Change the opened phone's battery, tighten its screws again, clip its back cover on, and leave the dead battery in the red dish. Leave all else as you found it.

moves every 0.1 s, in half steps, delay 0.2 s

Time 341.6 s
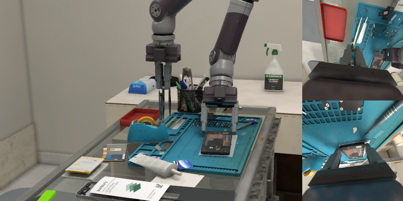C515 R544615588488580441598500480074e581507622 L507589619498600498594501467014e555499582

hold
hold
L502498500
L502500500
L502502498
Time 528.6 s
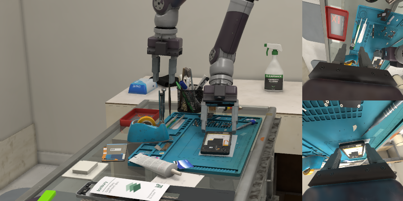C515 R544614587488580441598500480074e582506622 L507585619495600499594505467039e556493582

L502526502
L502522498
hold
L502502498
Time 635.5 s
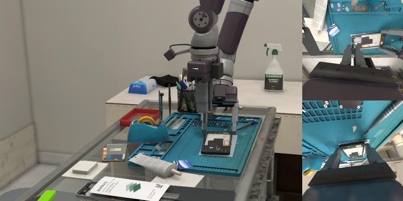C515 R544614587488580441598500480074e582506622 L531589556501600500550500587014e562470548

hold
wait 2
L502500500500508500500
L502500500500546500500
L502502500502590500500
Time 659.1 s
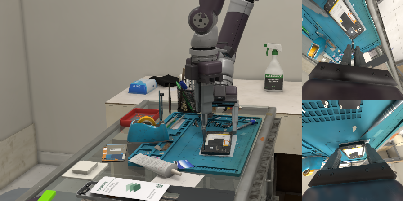C515 R544614588488580441598500480074e582506622 L531589556501600500527500404014e561470548

L502502500500600500500
L502502500500582500500
L502502498500564502500
L502502498500554502500
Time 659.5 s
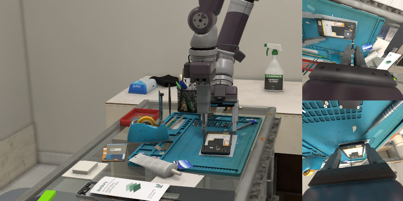C515 R544614588488580441598500480074e582506622 L531589556501600500460501408014e561471548

L502502500500552500500
L502502500500552500500
L502502500500550500500
L502502500500550500500
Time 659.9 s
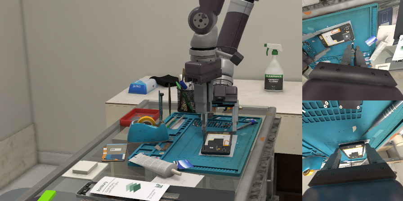C515 R544614588488580441598500480074e582506622 L530589556501600500429501430014e561470548

L502502500500548500500
L502502500500538502500
L502502500500526502500
L502502500500520500500
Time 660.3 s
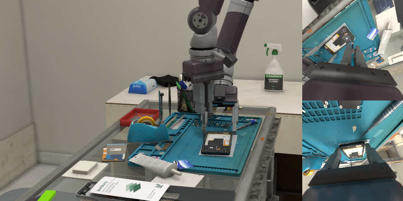C515 R544614588488580441598500480074e582506622 L530589556501600500409501458014e561471548

L502502500500518500500
L502502498500518500500
L502498500500496500500
hold
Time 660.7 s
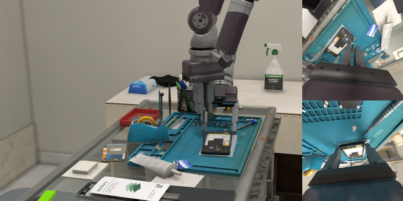C515 R544614587488580441598500480074e582506622 L530589556501600500405501468014e561471548

hold
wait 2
L502492500
L504484500500494500500
L506484501500454500500
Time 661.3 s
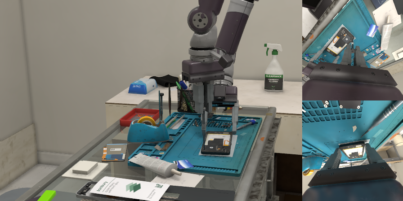C515 R544614587488580441598500480074e582506622 L530589556501600500407501464014e562470548

L510488499500410500500
L519494496500388500500
L525496495500384500500
L529496495500386500500
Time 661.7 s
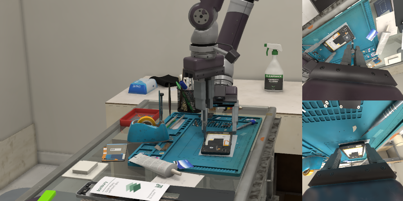C515 R544614587488580441598500480074e582506622 L532587556501600500431501428014e564468547

L531498495500384498500
L533498495500382498500
L533498493498384498500
L531498495498384500500
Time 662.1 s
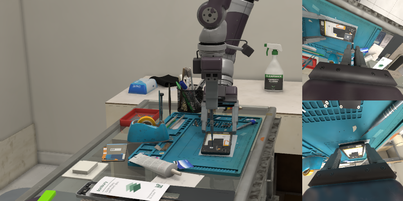C515 R544614587488580441598500480074e582506622 L537586555501600501508500400014e566466547

L526500497500382500500
L520500498500384500500
L514500497500384500500
L508500499500384500500
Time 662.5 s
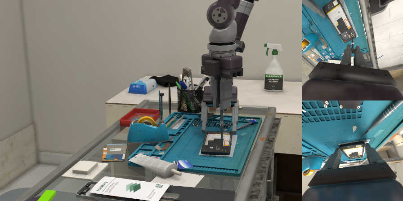C515 R544614588488580441598500480074e582506622 L543586554501600500579500439014e568465546

L506500501500384500500
L504500500498384500500
L502498500498382500500
L502498500500384500500
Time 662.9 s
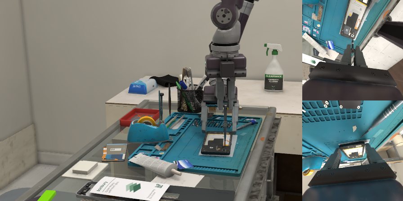C515 R544614587488580441598500480074e582506622 L544587553501600500596499530014e568465546

L502498500500390500500
L502500500500430500500
L502502500498474500500
hold
